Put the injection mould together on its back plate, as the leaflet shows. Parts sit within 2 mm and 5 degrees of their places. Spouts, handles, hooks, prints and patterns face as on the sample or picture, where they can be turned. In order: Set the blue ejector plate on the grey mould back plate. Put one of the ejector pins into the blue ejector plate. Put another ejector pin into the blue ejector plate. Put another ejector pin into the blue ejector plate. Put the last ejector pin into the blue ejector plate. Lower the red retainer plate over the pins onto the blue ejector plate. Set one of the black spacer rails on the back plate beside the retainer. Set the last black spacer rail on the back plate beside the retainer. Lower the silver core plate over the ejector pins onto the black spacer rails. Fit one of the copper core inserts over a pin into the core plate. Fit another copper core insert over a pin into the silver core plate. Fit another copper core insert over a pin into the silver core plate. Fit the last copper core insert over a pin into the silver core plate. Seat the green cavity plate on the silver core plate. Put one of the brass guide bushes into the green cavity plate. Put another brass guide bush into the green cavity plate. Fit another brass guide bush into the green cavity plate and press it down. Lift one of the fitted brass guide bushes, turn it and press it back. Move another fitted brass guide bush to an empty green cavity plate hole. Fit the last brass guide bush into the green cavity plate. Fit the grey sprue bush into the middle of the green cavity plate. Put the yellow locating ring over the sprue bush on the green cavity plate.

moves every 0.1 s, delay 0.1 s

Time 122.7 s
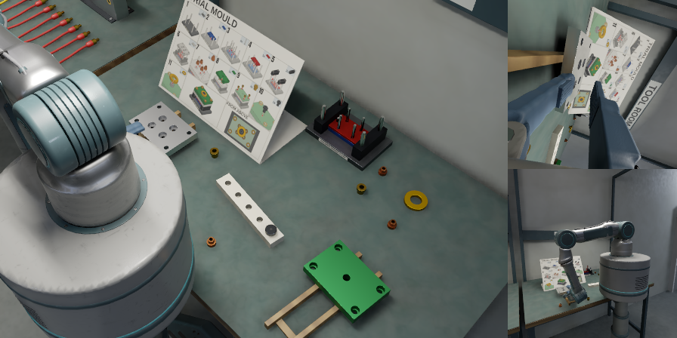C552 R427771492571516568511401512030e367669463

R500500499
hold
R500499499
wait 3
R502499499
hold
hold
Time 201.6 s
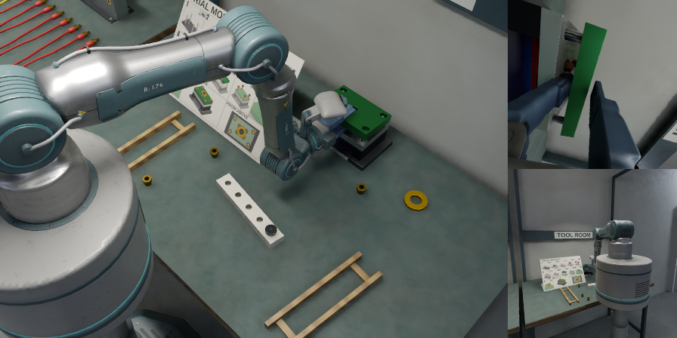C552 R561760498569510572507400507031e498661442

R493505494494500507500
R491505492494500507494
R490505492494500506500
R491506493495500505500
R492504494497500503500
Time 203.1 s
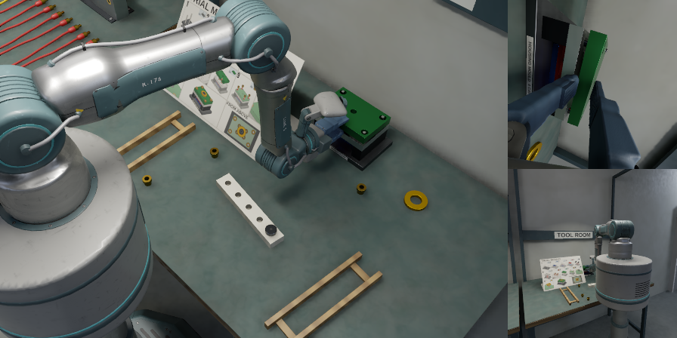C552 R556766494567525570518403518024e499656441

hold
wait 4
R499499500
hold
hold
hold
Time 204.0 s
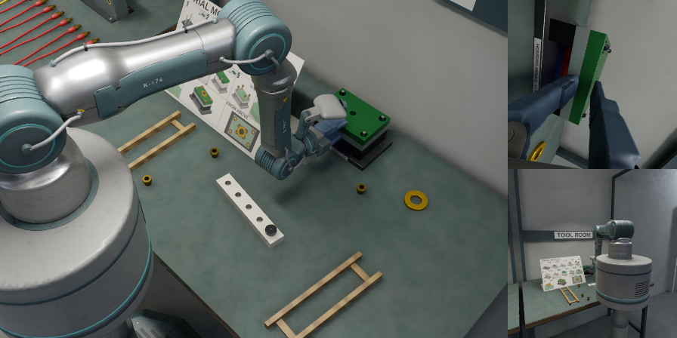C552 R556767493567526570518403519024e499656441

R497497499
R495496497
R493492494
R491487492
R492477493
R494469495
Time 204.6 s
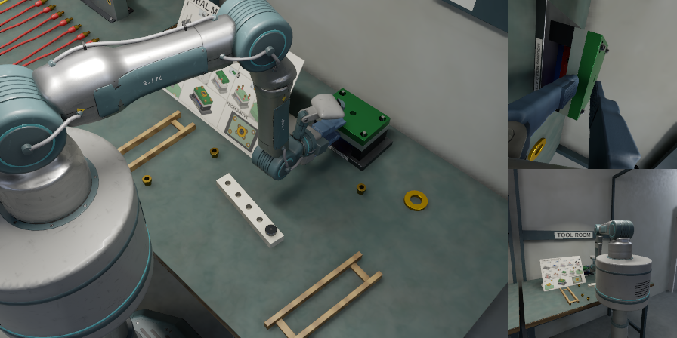C552 R553762491567526570519404519024e499651440

R497463498
R498463499
R499471500
R499481500
R499491500
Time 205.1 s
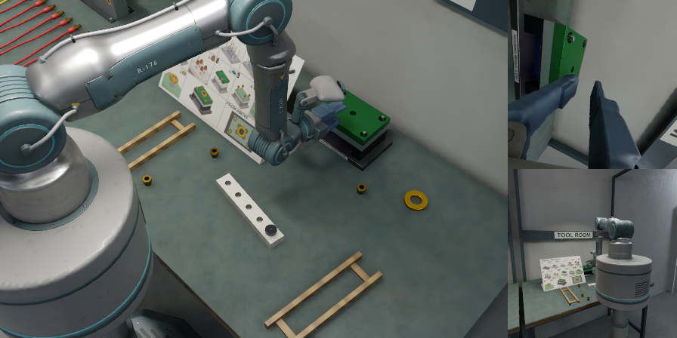C552 R552747490567526570519404519024e498636439

hold
hold
hold
B501497500
B504488500
B507474500
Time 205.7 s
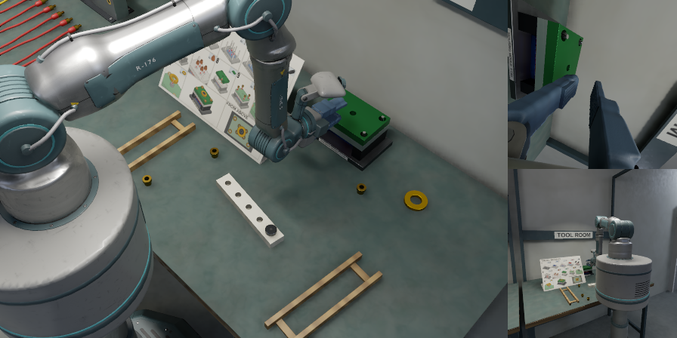C552 R553746490567526570518403519024e499635438

B511460500
B514449500
B517442500
B518438501
B519437501
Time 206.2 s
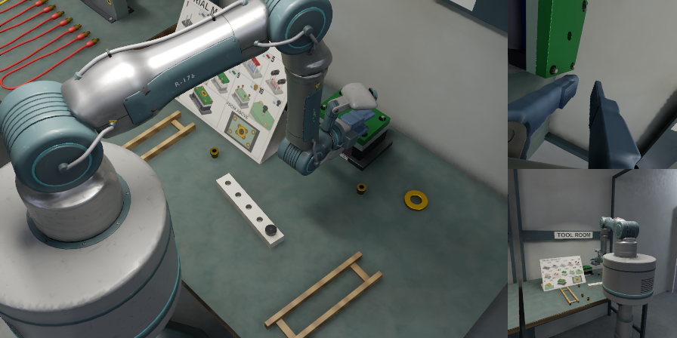C552 R574746478567526570518404519024e522635425

R498498500 B517440500
B515446500
B512456500
B510468500
B506482500
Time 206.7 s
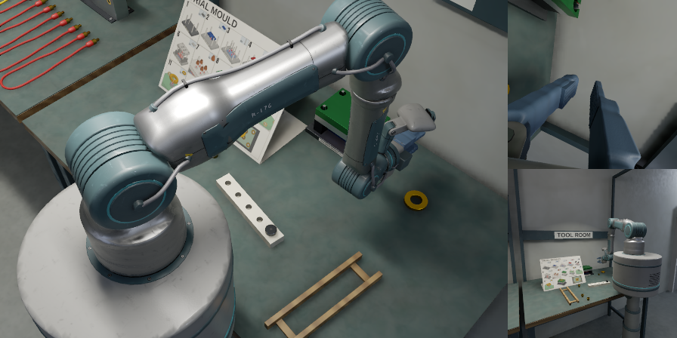C552 R599746465566526570519404518024e545635413

hold
hold
hold
hold
hold
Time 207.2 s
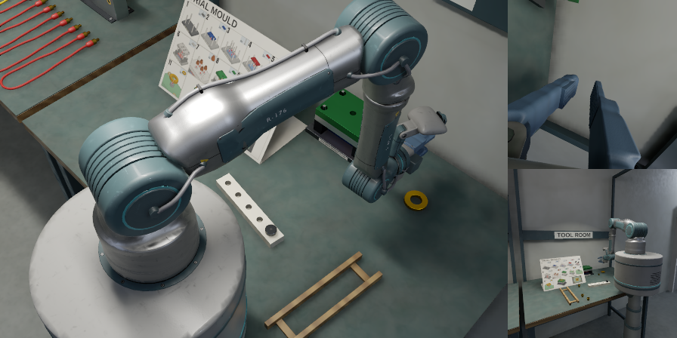C552 R601746464567526570518403519024e546635413

R492500502499499501510
R480502505498497502500
R465505509496494503500
R453508511494492505500
R444509513493491506500
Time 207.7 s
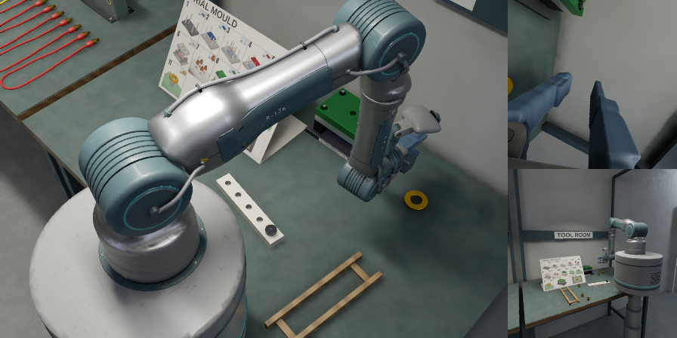C552 R592748466562531572521405523034e544633416

R441510512492491506500
R440511511492491506500
R440511510491490506500
R440510509491490506500
R440511507491490505500
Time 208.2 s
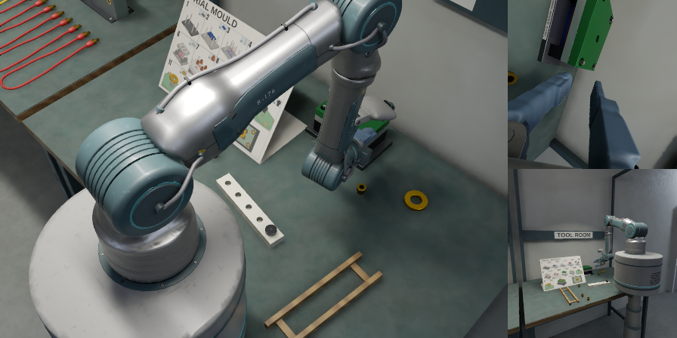C552 R563754472546548575525412540034e534628427

R440511505491490505500
R440511504491489505500
R440510502491489505500
R439511500491490504500
R440511499490490504500
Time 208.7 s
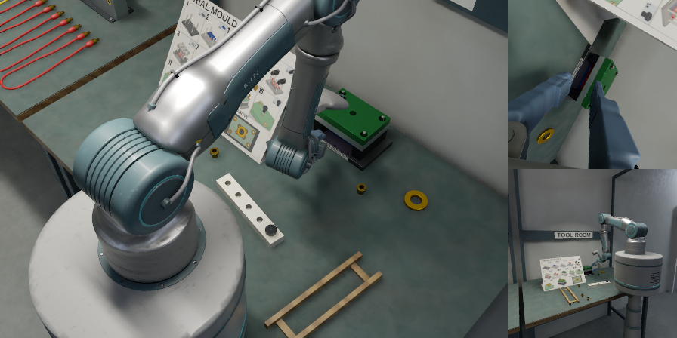C552 R533760474529562573523422558034e521626439

R440511498490490504500
R440510496490490503500
R440511494490490503500
R440511493490490503500
R441511492490490502500
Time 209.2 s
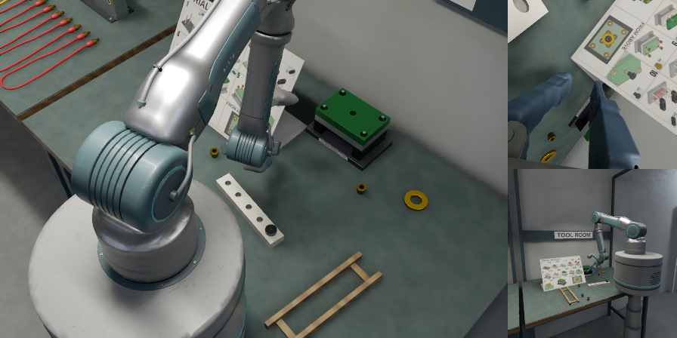C552 R503766472513576564516435574034e501625451

R441510490490490502500
R442510489489490502500
R442510487489490501500
R442509486490490501500
R442509484490490501500
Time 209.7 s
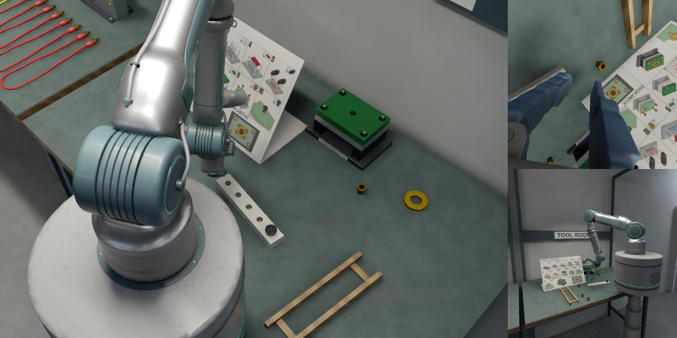C552 R470772466501587549501451587034e472624459

R443509483490490500500
R444510482490490500500
R444510481490490499500
R445509479490490499500
R446508478490490499500
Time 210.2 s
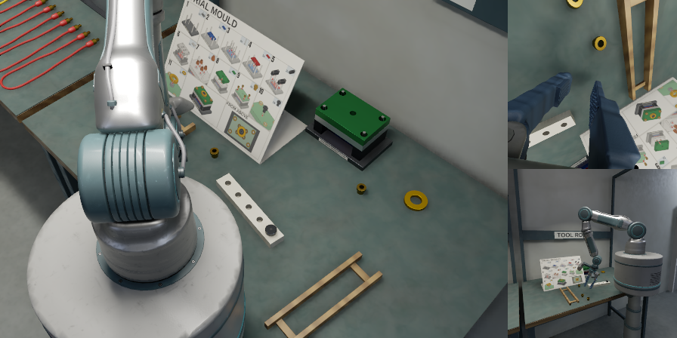C552 R442778457496595532485467593034e440624458

R451507479491491499500
R458506482492492499500
R470504486494495500500
R482502491496497500500
R492501495
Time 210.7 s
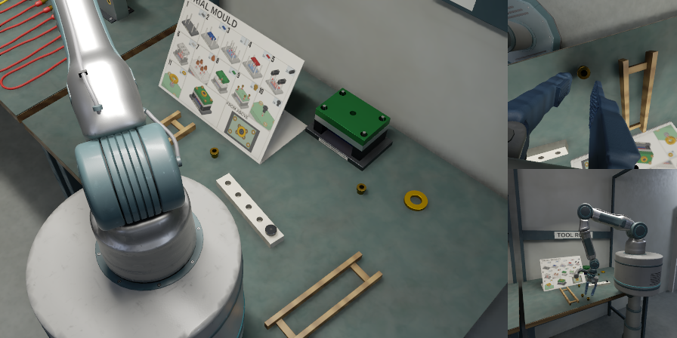C552 R424781450495598521475479594034e420624451

hold
hold
hold
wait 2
R501499498
hold
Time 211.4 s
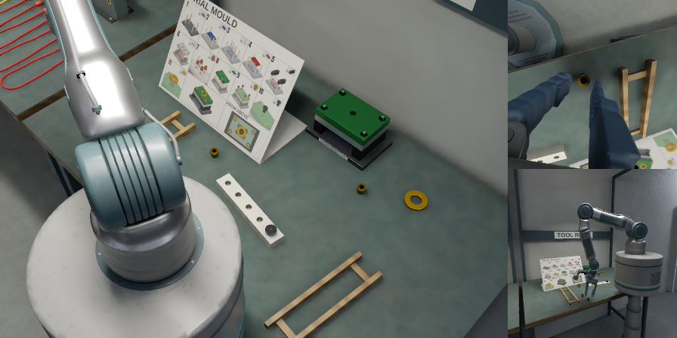C552 R423781449495598519474480594034e419624451

R501499498
hold
hold
R500501499
R499503499500499500500
R498507499
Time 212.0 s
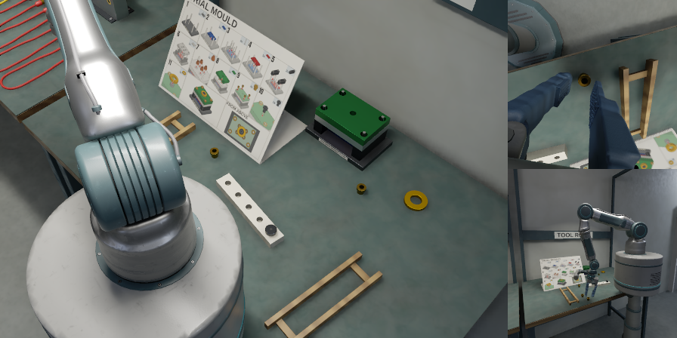C552 R423782449494598519473480594034e419625452

R498510499
R499512499501500500500
R499512499
R500509499
R500505499
